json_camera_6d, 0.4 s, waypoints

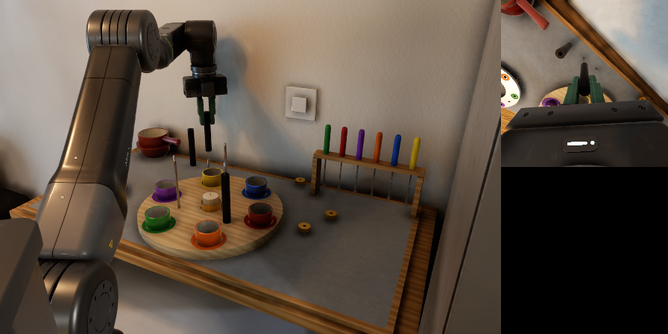R -121 -131 1106, 1 91 42, 95 -14 28, 17. Base. Camera 511, -1 -91 -42
{"arm": {"position": [-0.121, -0.131, 1.106], "rotation": [-0.308, -0.400, 0.863, 0.951, -0.139, 0.275], "gripper": 0.017}, "base": [0.000, 0.000, 0.000]}

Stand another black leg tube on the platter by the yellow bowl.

{"arm": {"position": [-0.083, -0.151, 0.968], "rotation": [-0.308, -0.399, 0.864, 0.951, -0.139, 0.275], "gripper": 0.009}, "base": [0.000, 0.000, 0.000]}
